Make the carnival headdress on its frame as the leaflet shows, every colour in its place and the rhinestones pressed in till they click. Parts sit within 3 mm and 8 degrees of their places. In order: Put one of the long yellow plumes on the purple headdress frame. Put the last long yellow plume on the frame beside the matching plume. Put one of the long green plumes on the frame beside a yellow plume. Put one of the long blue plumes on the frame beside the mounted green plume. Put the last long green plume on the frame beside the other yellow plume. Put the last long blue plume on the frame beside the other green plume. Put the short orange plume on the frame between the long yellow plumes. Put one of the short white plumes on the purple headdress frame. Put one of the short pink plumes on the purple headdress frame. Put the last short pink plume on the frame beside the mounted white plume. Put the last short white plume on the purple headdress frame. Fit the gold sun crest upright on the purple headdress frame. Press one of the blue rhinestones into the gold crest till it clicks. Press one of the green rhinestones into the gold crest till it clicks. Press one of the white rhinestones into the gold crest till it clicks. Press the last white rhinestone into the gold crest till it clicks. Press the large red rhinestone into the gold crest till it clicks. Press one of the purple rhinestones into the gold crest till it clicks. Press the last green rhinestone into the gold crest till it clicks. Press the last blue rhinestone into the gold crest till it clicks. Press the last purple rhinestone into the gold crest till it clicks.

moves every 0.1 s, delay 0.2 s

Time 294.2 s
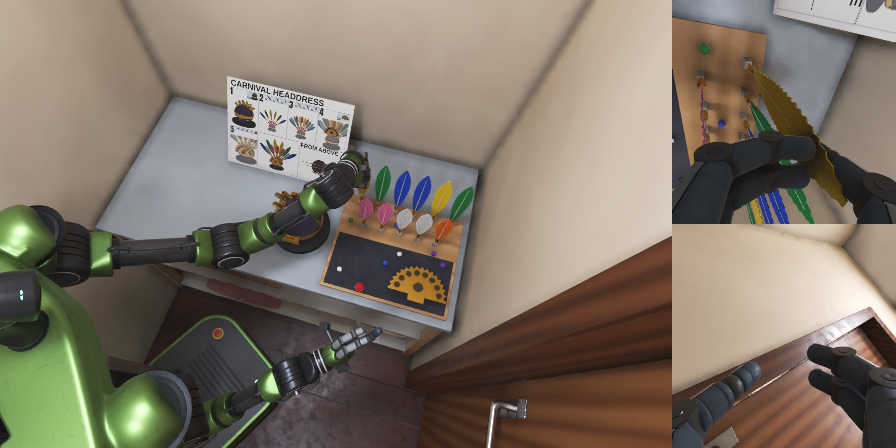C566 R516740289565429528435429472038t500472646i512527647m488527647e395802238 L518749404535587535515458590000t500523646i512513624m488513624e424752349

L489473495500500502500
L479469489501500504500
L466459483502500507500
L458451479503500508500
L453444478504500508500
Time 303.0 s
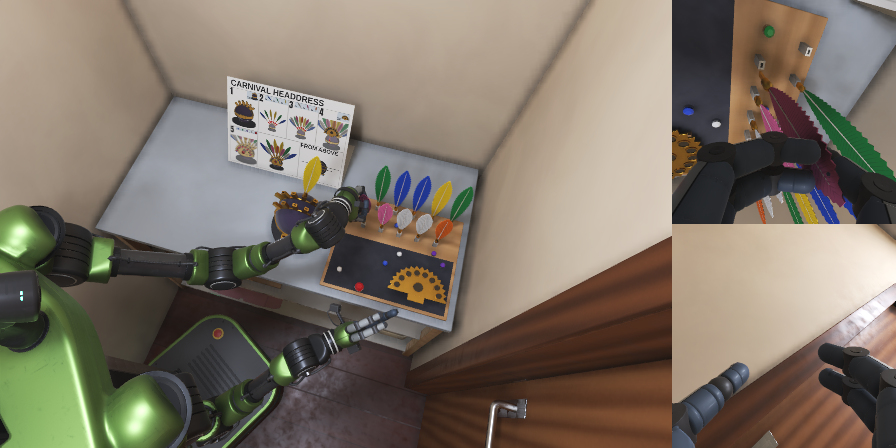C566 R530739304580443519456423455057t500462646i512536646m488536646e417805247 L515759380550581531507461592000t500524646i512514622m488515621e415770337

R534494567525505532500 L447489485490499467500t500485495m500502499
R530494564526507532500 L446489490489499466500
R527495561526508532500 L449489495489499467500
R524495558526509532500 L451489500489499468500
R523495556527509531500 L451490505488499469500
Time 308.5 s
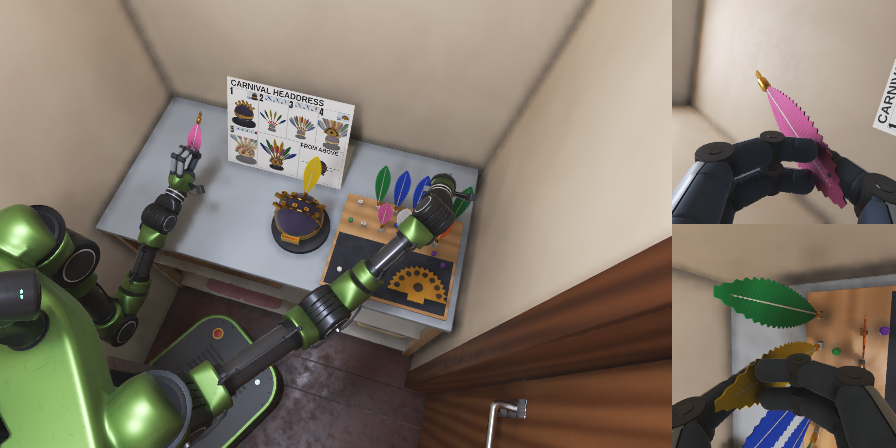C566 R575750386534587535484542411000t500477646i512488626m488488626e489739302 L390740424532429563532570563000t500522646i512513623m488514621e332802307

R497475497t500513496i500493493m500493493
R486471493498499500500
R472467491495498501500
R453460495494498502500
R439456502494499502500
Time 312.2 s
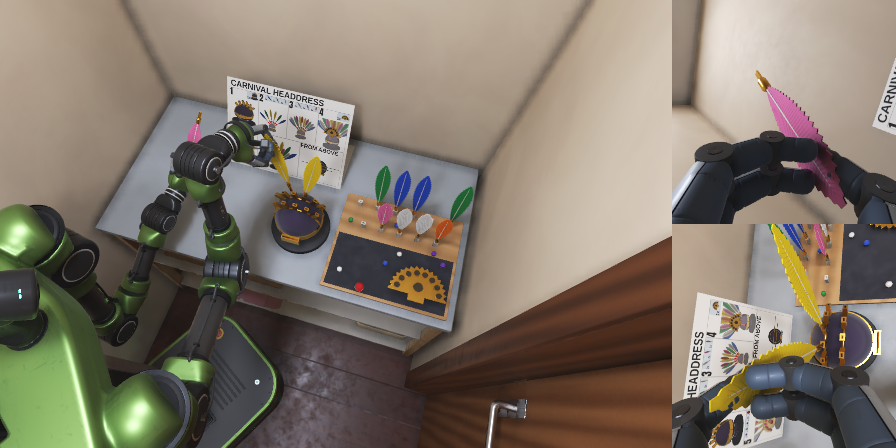C566 R456710394548582530491539409000t500476646i512484621m488484620e425752332 L390740424532429563532570563000t500522646i512513623m488514621e332802307

R502512497
R502512498501500500500
R502513498
R502513498
R502511498
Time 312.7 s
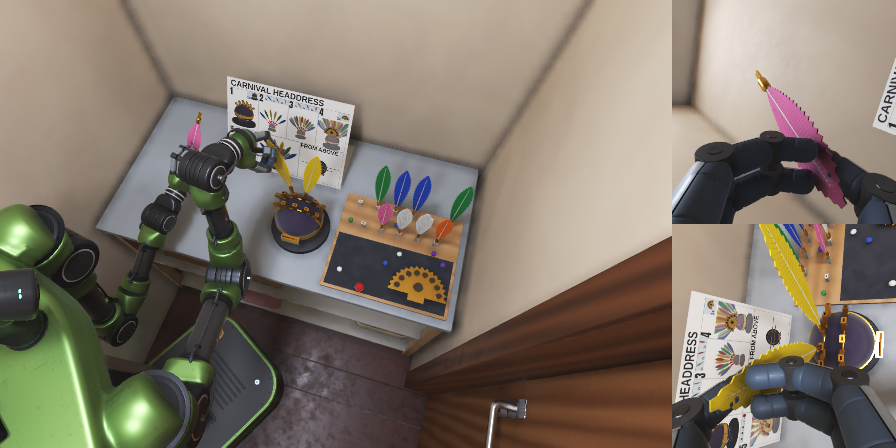C566 R457716394548581532492541409000t500476646i512484621m488484620e426758328 L390740424532429563532570563000t500522646i512513623m488514621e332802307

R501508498
hold
hold
hold
hold
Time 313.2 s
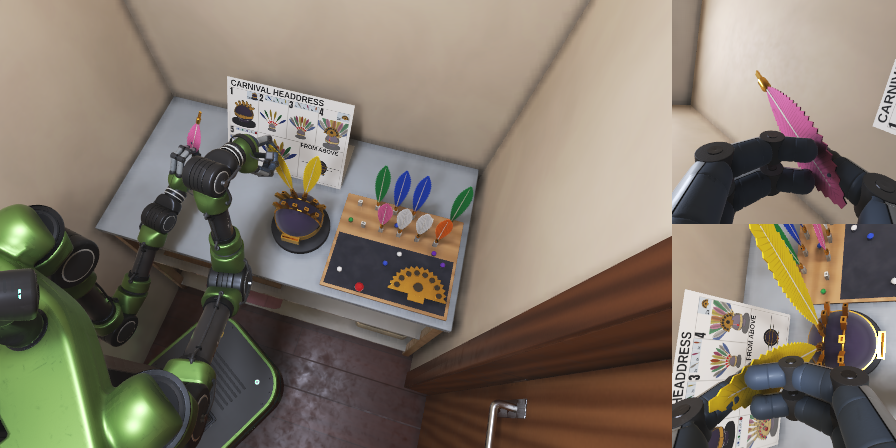C566 R458719394548581532492541409000t500476646i512484620m488484620e426761327 L390740424532429563532570563000t500522646i512513623m488514621e332802307

R501501499t500506499i500498499m500498499 L509503501498501501500
R501500500t500501500i500499500m500499500 L519508503496503503500
R501499501t500499500i500501501m500501501 L535518503492507506500
R500496501t500498500i500503501m500503501 L546529501488510509500
R499487501t500497500i500504502m500504502 L551540493485513510500
R496476501t500492500i500517512m500518512 L548548485484514511500
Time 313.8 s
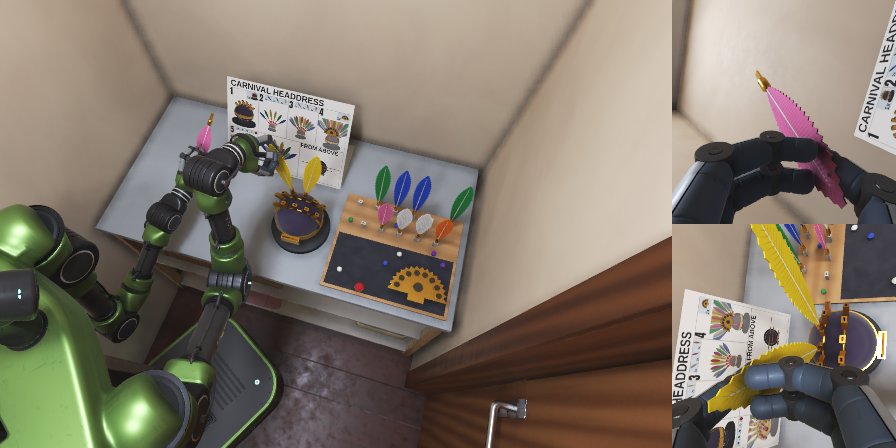C566 R458719394548581532492541409000t500474646i512485621m488485621e426760327 L400746425540437566532577555000t500522646i512513623m488514621e332803311

R494469502t500486500i500531519m500531519 L540548479485514510500
R494469502t500490499i500535518m500535519 L532544478487513509500
R505476498t500496499i500531513m500531513 L525534483490510507500
R519484492499502500500i500522507m500522507 L520524489493508505500
R539487484498503500500i500514504m500514504 L513513494
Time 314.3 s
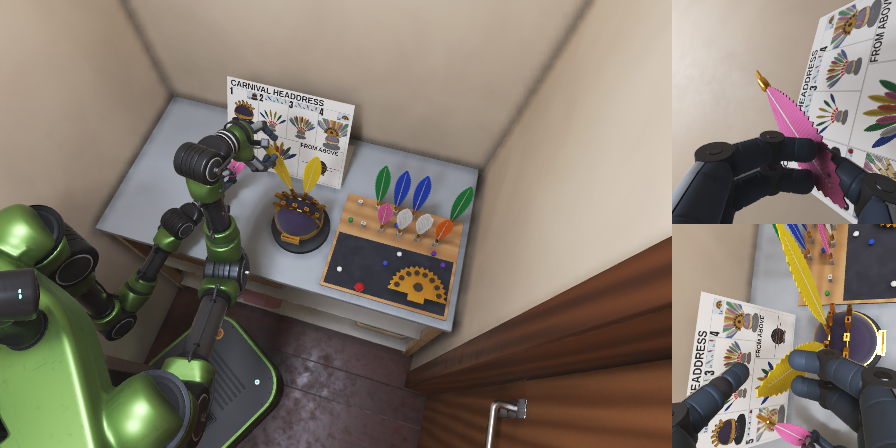C566 R456708396548581532492541409043t500462645i512521642m488522642e425751332 L418767418561458568528591531000t500522646i512513623m488514621e329803311

R553486477497505500500
R563483472497506499500i500504501m500504501 L502500498
R566481470497506499500
R567480468497506499500 L499499499500500500500
R566479468497505498500i500501500 L499499499
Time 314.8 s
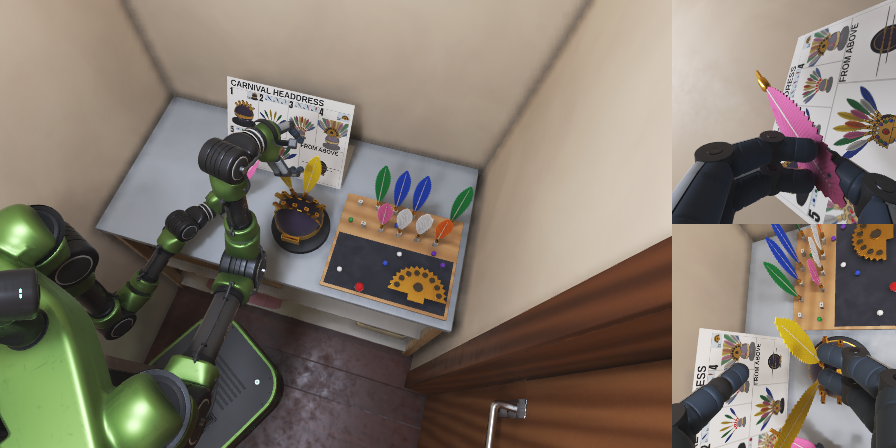C566 R476703388551582526486537408056t500462645i512535646m488535646e437746332 L422770417564462567527592527000t500522646i512513623m488514621e329803312

R562480469497505498500
R556481472498504498500
R546485477498503498500
R535489483
R520494490499501499500
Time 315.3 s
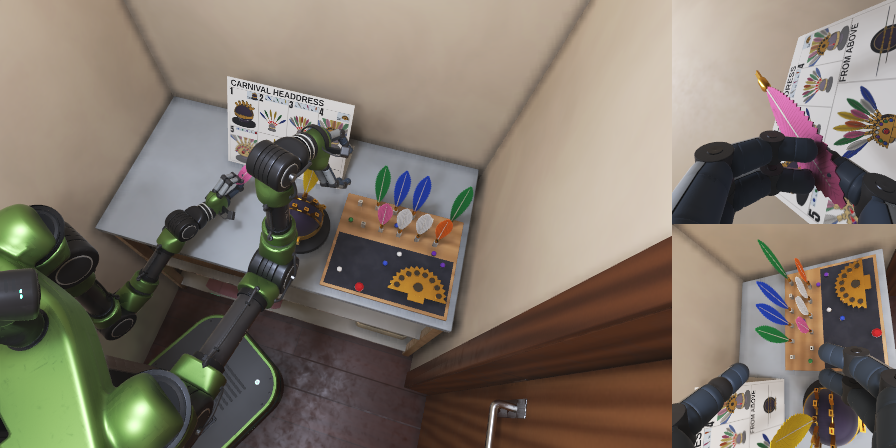C566 R506694374554582518480533408057t500462645i512536647m488536647e461736327 L422770417564462567527593527000t500522646i512513623m488514621e329803312

R508497495
hold
hold
hold
L500499499
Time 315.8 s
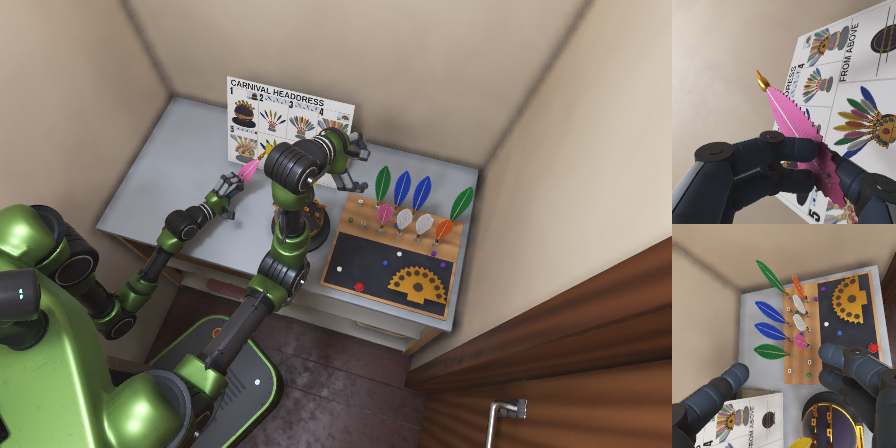C566 R511692371555582517479533408057t500462645i512536647m488536647e464735325 L422770417564462567527592527000t500522646i512513623m488514621e329803312

hold
hold
R498499499
hold
R499499499
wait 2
B500500503
B500500511
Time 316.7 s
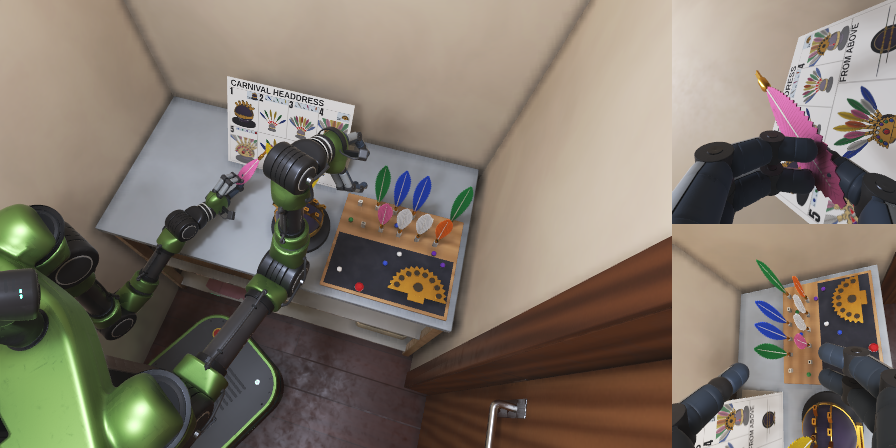C566 R511692372555582517479533408057t500462645i512536647m488536647e464735325 L422770417564462567527593527000t500522646i512513623m488514621e329803312

B501500523
B501500536
B501500548
B502500557
B502500564
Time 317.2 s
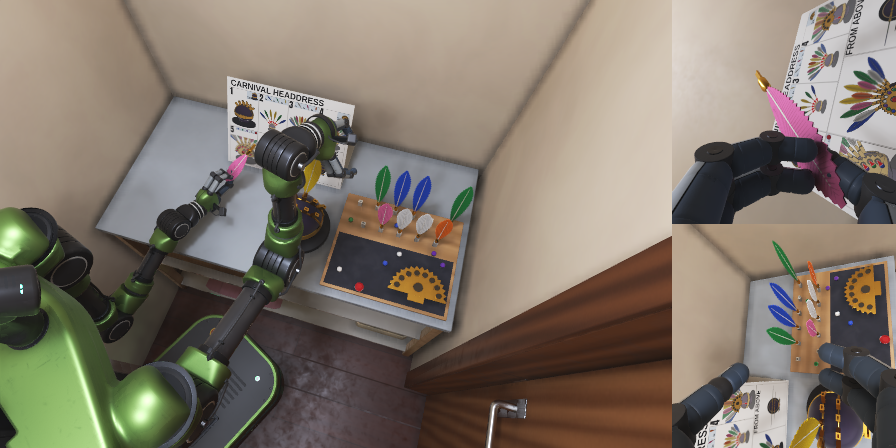C566 R503692383553582521487533406057t500462645i512536647m488536647e461735332 L410770421558462572525593529000t500522646i512513623m488514621e327803310

B502499571
B502499575
B503500577
B503500577
B502500575
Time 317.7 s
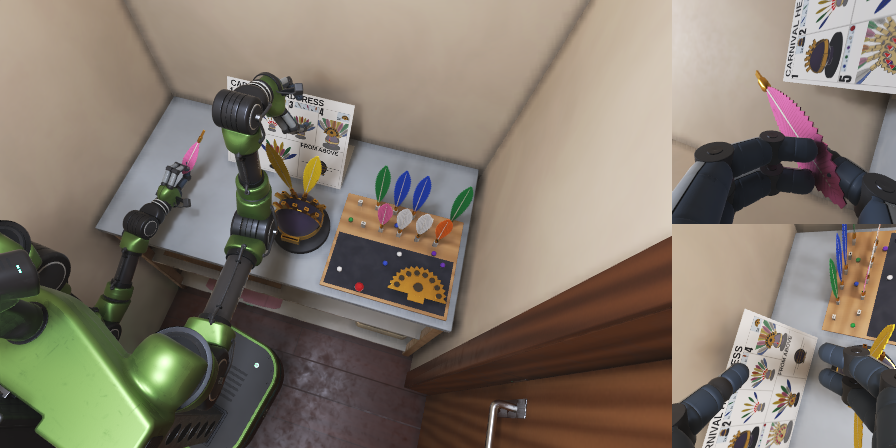C566 R467692419545582535514533407057t500462645i512536647m488536647e440735359 L367770429536462585516592535000t500522646i512513623m488514621e319803298

B502500570
B502500564
B502500556
B501500546
B501500535
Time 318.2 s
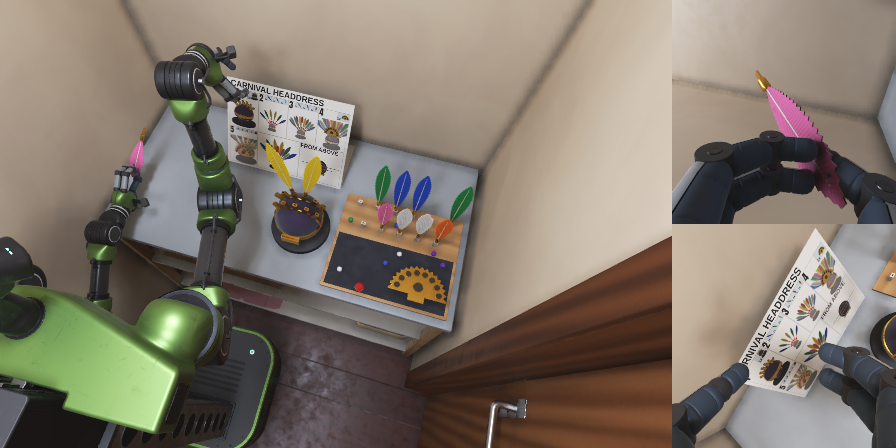C566 R427692441535582546537533413057t500462645i512536647m488536647e417735376 L329770425513462592506593537000t500522646i512513623m488514621e315803286

B500500524
B500500511
hold
hold
R501500499
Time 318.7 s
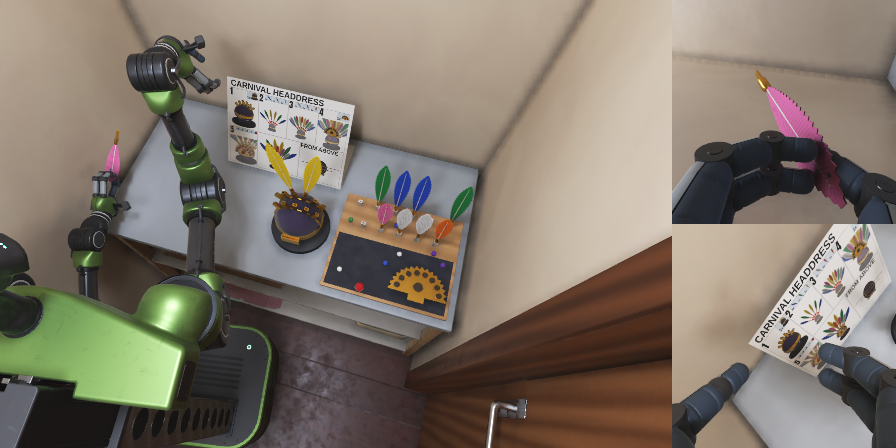C566 R415692445531582548544533416057t500462645i512536647m488536647e409735379 L317770422506462592504592538000t500522646i512513623m488514621e314803282

hold
hold
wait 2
R511500496501501500500
R525502493501502501500
R547504488501505502500
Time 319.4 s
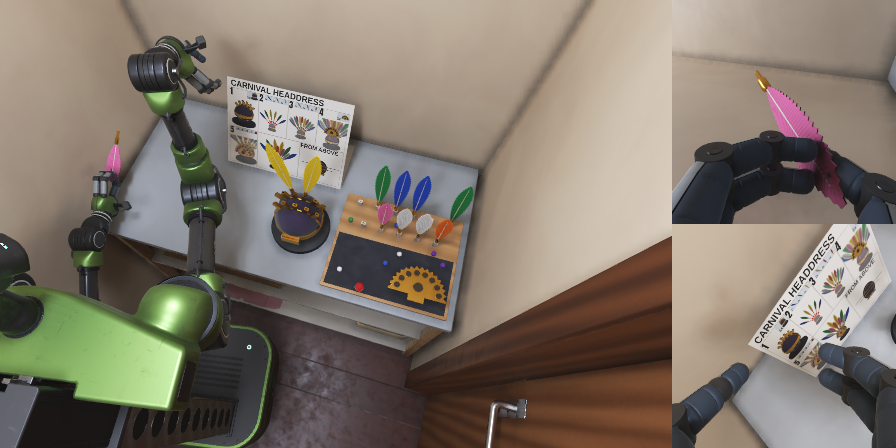C566 R416692445531582548543533416057t500462645i512536647m488536647e410735379 L318770422506462592504592538000t500522646i512513623m488514621e315803282

R565507484501507503500
R576509481501508504500
R579511479501508504500
R579512478501508504500
R579513477500508504500
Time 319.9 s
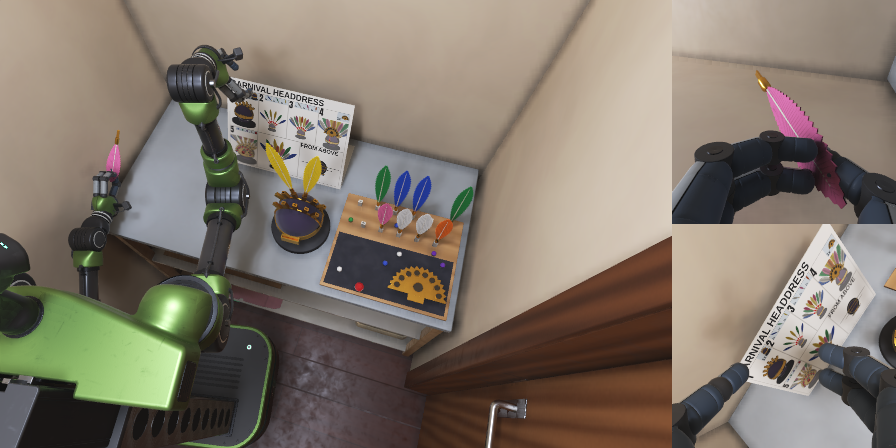C566 R439695439532582547535536413057t500462645i512536647m488536647e424739379 L318770422506462592503593538000t500522646i512513623m488514621e315803282

R578513477499508505500
R576514477499507505500
R571515478499507504500
R566514478499506503500
R565515478498506503500
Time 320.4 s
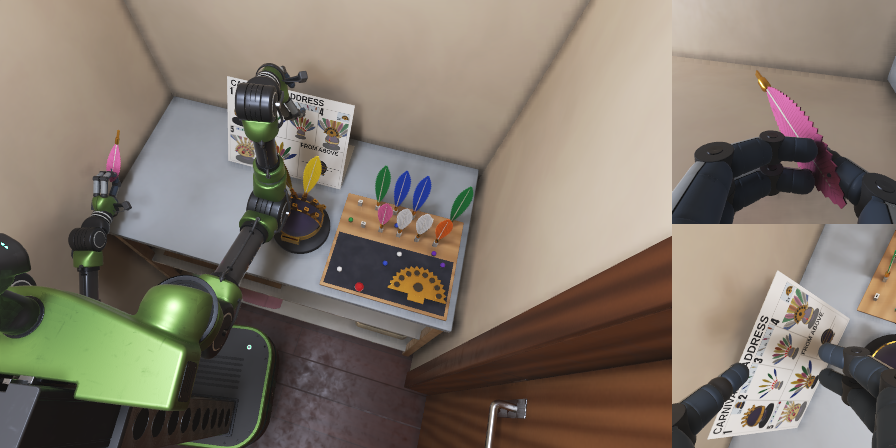C566 R477702429532585543521538410057t500462645i512536647m488536647e456745371 L318770422506462592503593538000t500522646i512513623m488514621e315803282

R567516477498506503500
R571518475499506504500
R573520474499507504500
R574521473499507503500
R573521472499506502500
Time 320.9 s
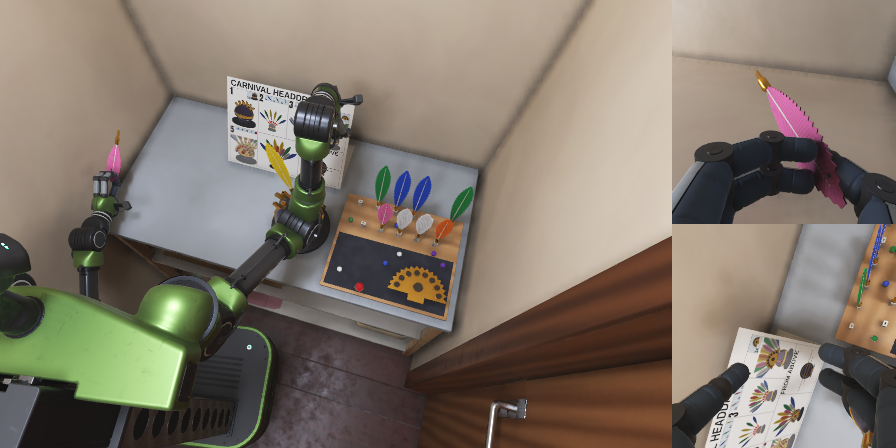C566 R507710418530587538510536407057t500462645i512536647m488536647e476749359 L318770422506462592503592538000t500522646i512513623m488514621e315803282

R572521471499506502500
R571522470500506502500
R571524470500506502500
R571525469501506501500
R570525468501507501500
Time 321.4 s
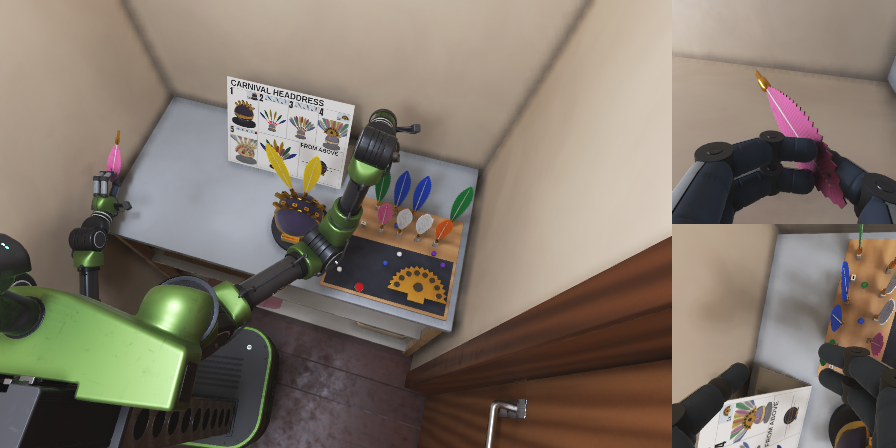C566 R537719407530589534501535406057t500462645i512536647m488536647e488751346 L318770422506462592503592538000t500522646i512513623m488514621e315803282

R569525468502507501500
R569526467503507500500
R568527466504507500500
R562526468504506500500
R555524471504506500500
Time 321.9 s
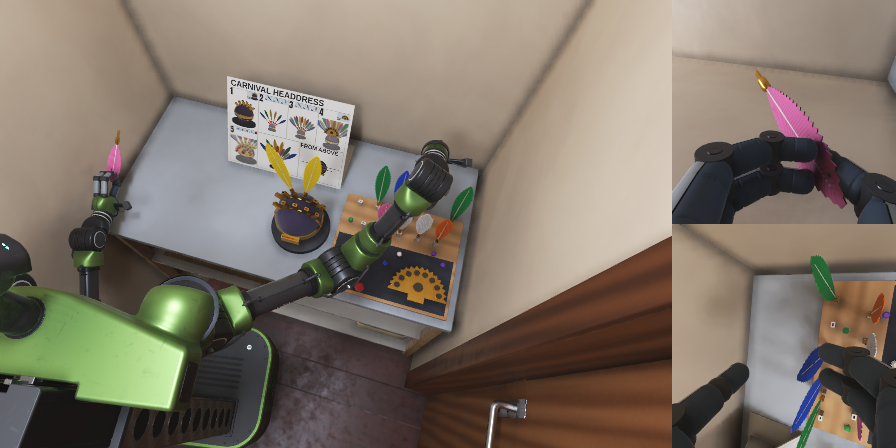C566 R569731393531589533491537408057t500462645i512536647m488536647e498752332 L318770422506462592503592538000t500522646i512513623m488514621e315803282

R542519477503505500500
R529517483
R514522489501502499500
R503530494
R497533497
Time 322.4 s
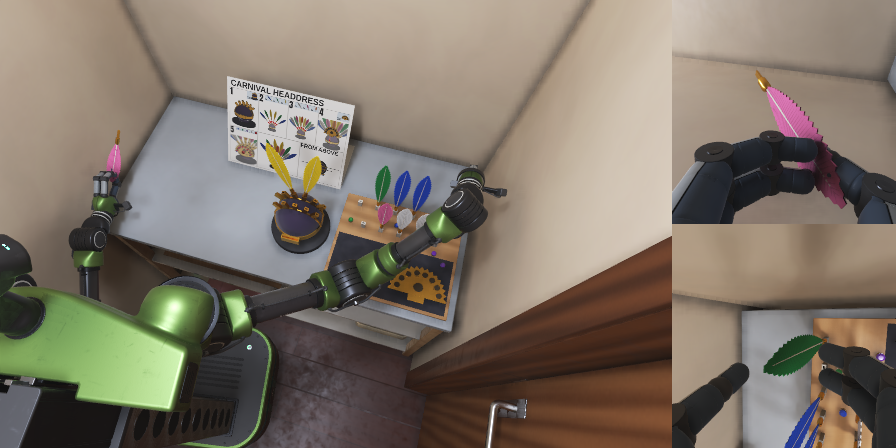C566 R590743382533588535484541410057t500462645i512536647m488536647e503751321 L318770422506462592503592538000t500522646i512513623m488514621e315803282

R497527498
R498516498
hold
hold
hold
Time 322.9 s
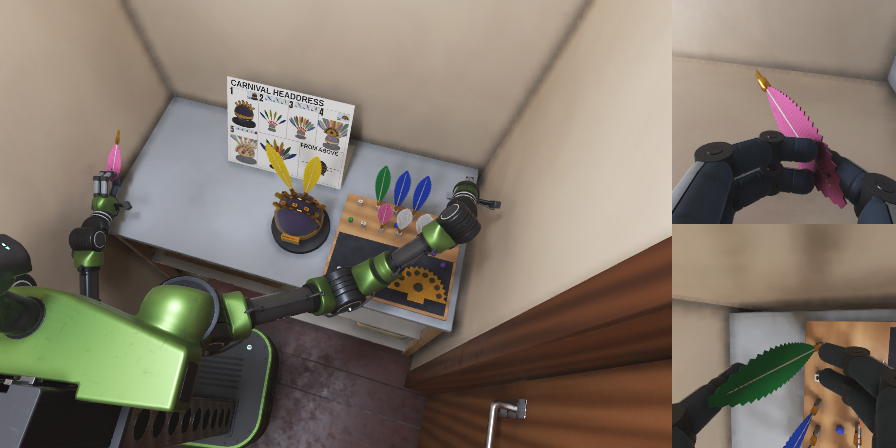C566 R590753382534587535484542411057t500462645i512536647m488536647e500758319 L318770422506462592503592538000t500522646i512513623m488514621e315803282

hold
hold
R498498499
R497498500
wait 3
Rt500510500i500492500m500492500
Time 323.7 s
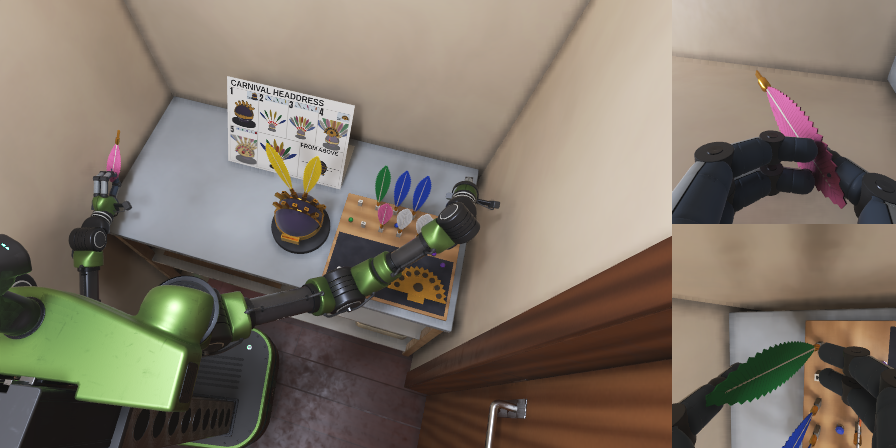C566 R589753382534588535484542410057t500462645i512536647m488536647e500758320 L318770422506462592503593538000t500522646i512513623m488514621e315803282

Rt500509501i500496502m500496502
Rt500509501i500489498m500489498
Rt500509500i500489498m500489498
Rt500510500i500489498m500489498
Ri500489497m500489497
Ri500490497m500490497
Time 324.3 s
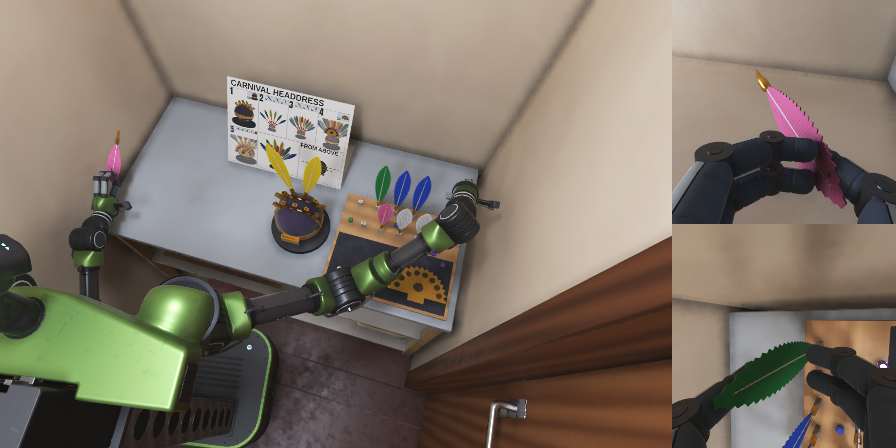C566 R589753382534588535484542410032t500475646i512524645m488524645e500758320 L318770422506462592503592538000t500522646i512513623m488514621e315803282

Ri500490496m500490496
Ri500490496m500490496
Ri500490496m500490496
Ri500490495m500491495
Ri500491495m500491495
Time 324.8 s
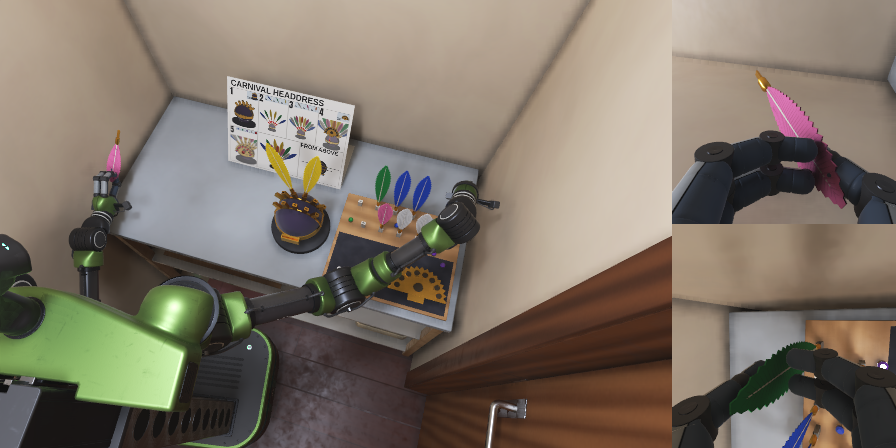C566 R589753382534588535484542410009t500481646i512507640m488507640e500758320 L318770422506462592503593538000t500522646i512513623m488514621e315803282

Ri500491495m500491495
R499498499i500491494m500491494
Ri500492494m500492494
R499496499i500492494m500492494
R499492499t500501499i500492494m500492494
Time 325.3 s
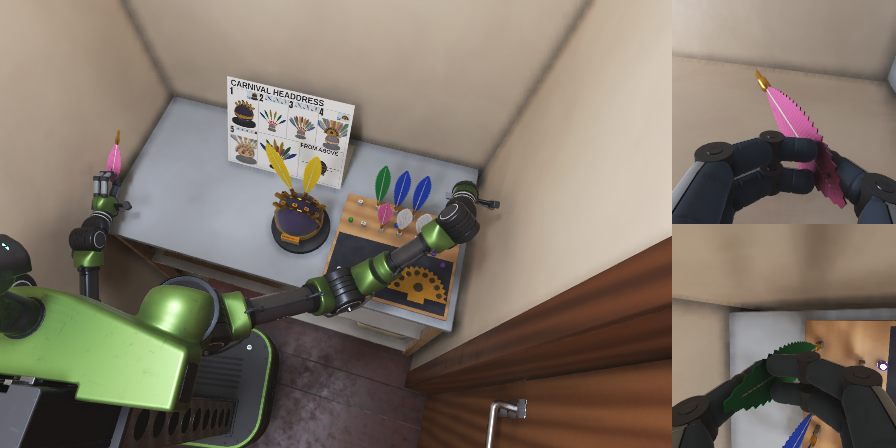C566 R589753382534588535484542410000t500480646i512494632m488494632e500758320 L318770422506462592503593538000t500522646i512513623m488514621e315803282

R499488499t500502498i500492493m500492493
R499483499t500505497i500493493m500493493
R498479499t500508496i500493493m500493493
R498476499t500512496i500493493m500493493
R496474499t500513496i500493493m500493493
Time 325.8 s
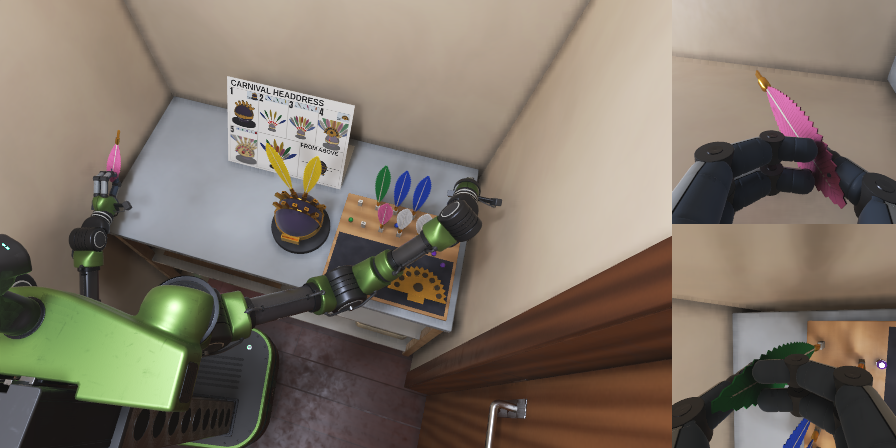C566 R589748382534587535484542411000t500477646i512487625m488487625e501755320 L318770422506462592503592538000t500522646i512513623m488514621e315803282

R485471500497501498500
R470467501493503497500
R453460506490505495500
R441455511488507494500
R436455516488508493500
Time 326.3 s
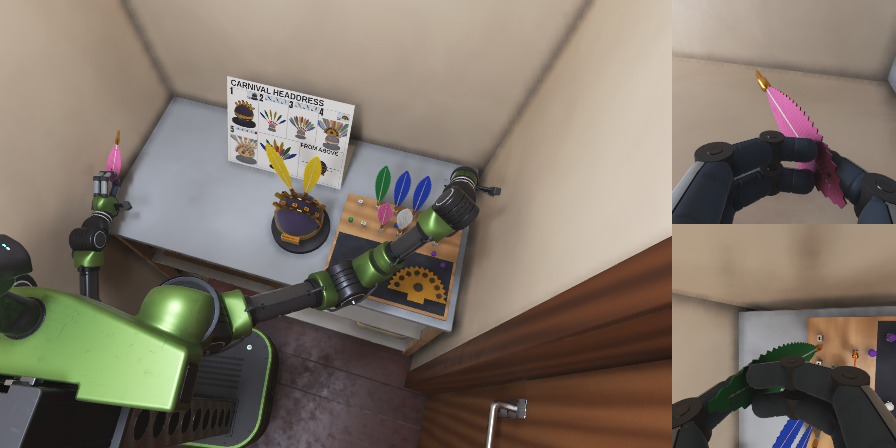C566 R581735383538588528483536408000t500477645i512485621m488485621e501753325 L318770422506462592503592538000t500522646i512513623m488514621e315803282

R435458518489508493500
R435462520491508494500
R433464523492507494500
R431467525493507494500
R429469526495506494500i500496498
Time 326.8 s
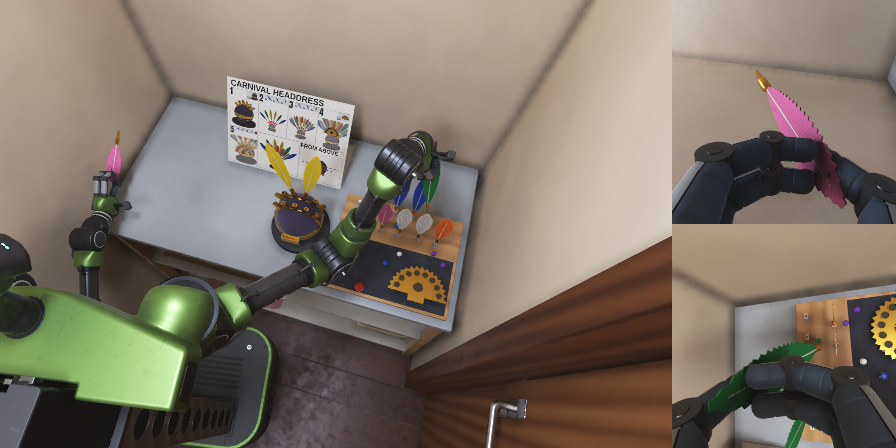C566 R553718391549587509475524406000t500477645i512485621m488485621e491750344 L318770422506462592503593538000t500522646i512513623m488514621e314803282

R427473527497505494500t500511497
R427476526498504494500
R428481525499503494500
R430484523500502494500
R434488520501501494500
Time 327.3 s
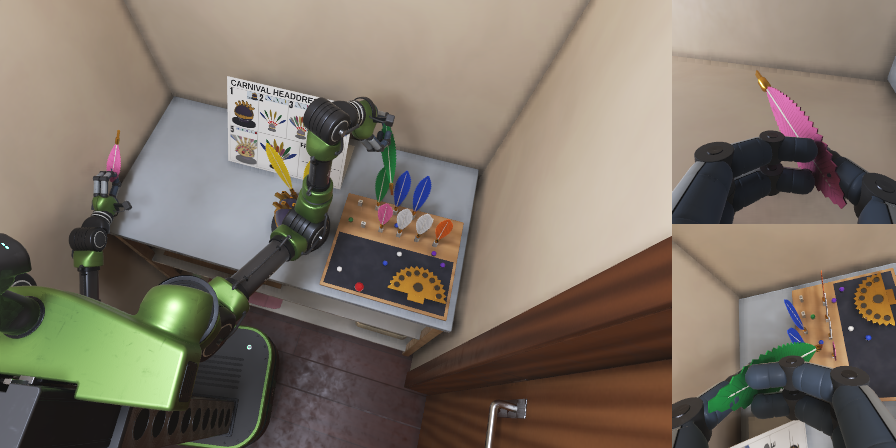C566 R522706403557582501470522407000t500476646i512484621m488484621e471746363 L318770422506462592503593538000t500522646i512513623m488514621e314803282

R438492517502500495500
R438495514502498495500
R436498512502497495500
R429501510503496495500
R424504507503495494500
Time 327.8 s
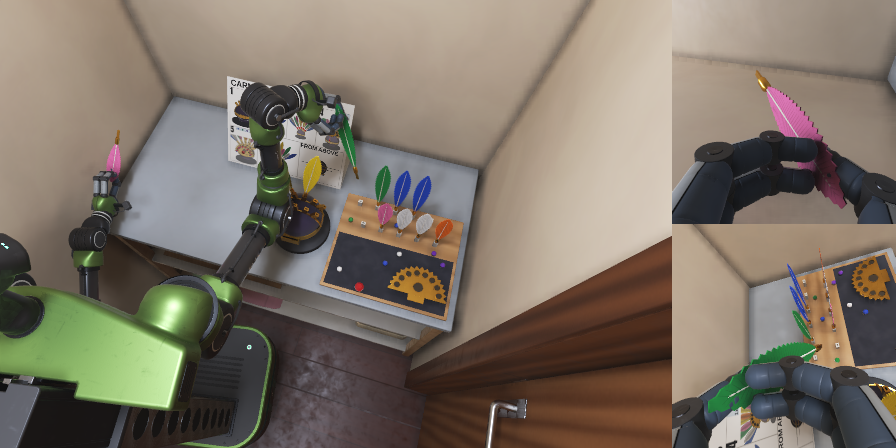C566 R497703410563577503473527408000t500476646i512484621m488484621e452748372 L318770422506462592503593538000t500522646i512513623m488514621e314803282

R421507502503493494500
R423511497502492494500
R425515491501491495500
R428517487500491495500
R431520482499490495500
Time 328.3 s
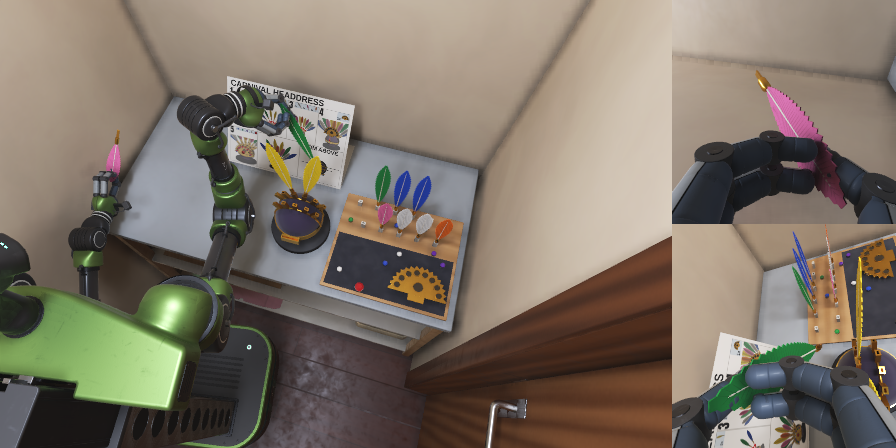C566 R460707412570570514486533407000t500476646i512484621m488484621e420758371 L318770422506462592503593538000t500522646i512513623m488514621e314803282

R436520478499491495500
R446519476498492496500
R459517478498494497500
R477515484
R493514490499499499500
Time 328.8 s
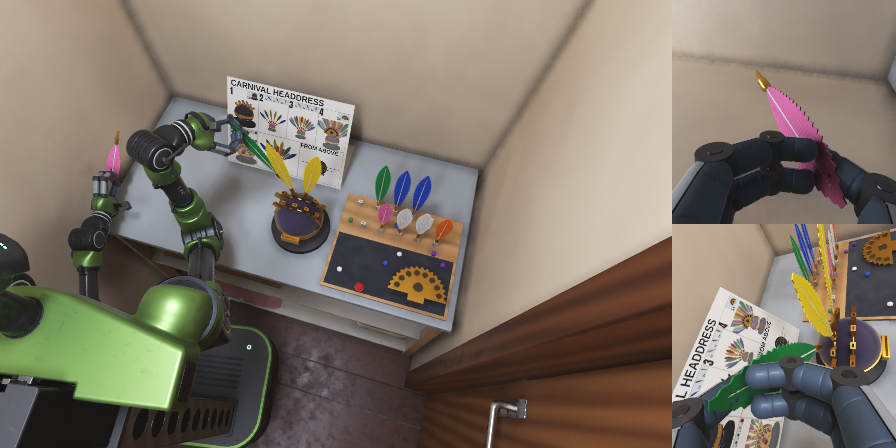C566 R433715404572565523501532405000t500476646i512484621m488484621e399769360 L317770422506462592504592538000t500522646i512513623m488514621e314803282

R502509495
hold
hold
hold
hold
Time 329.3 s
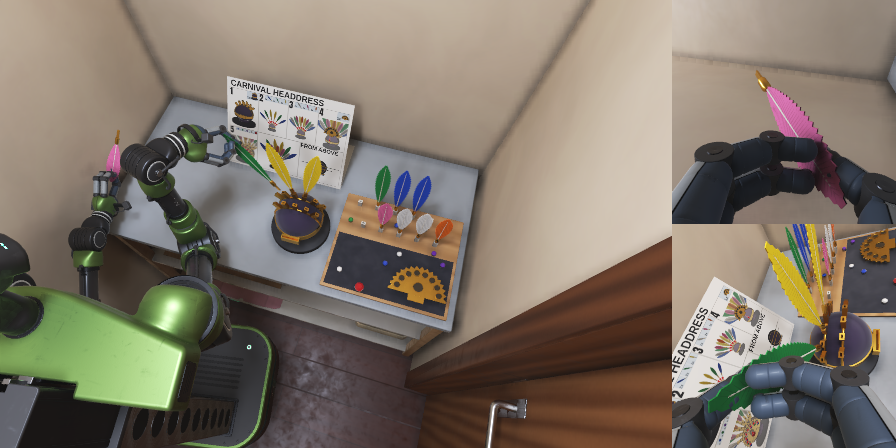C566 R431719402573565523502531405000t500476646i512484621m488484621e398772356 L318770422506462592503592538000t500522646i512513623m488514621e314803282

hold
R501500499
R502500499
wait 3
R503505497501499500500
R505509495502498499500
R507512495
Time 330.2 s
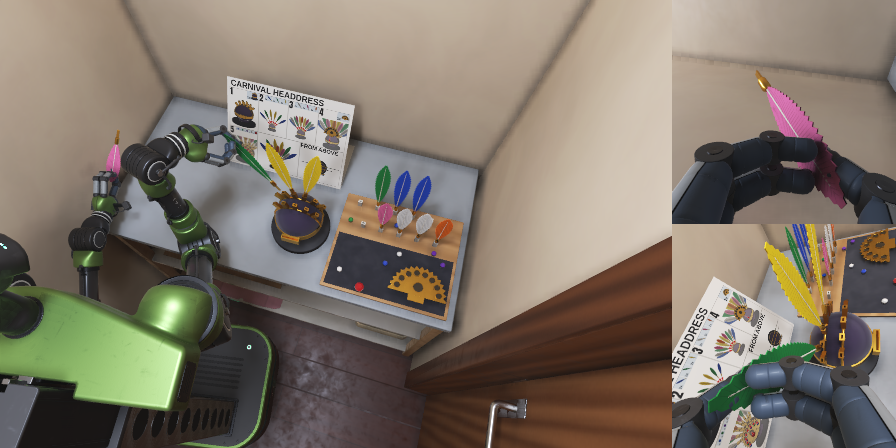C566 R432719402573565523502531405000t500476646i512484621m488484621e398772356 L318770422506462592503593538000t500522646i512513623m488514621e314803282

R507511496
R507511497
R507511497
R507512497
R506510497
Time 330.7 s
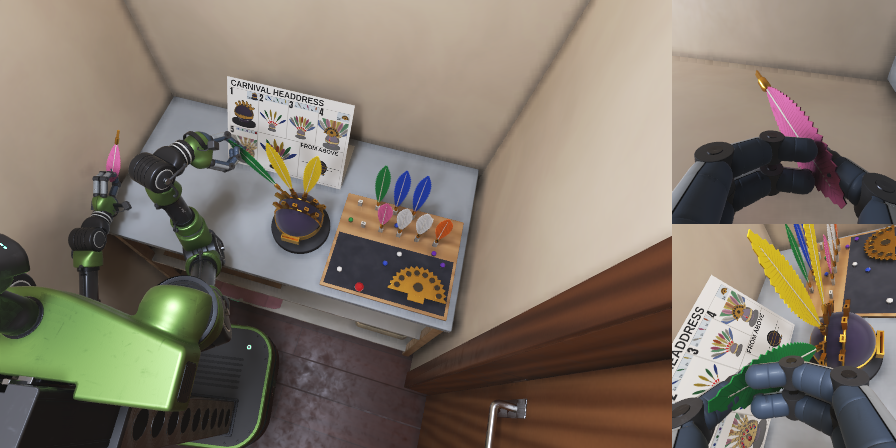C566 R435724400573564525504532405000t500476646i512484621m488484621e401779351 L318770422506462592503593538000t500522646i512513623m488514621e314803282

R504507497
hold
hold
hold
hold
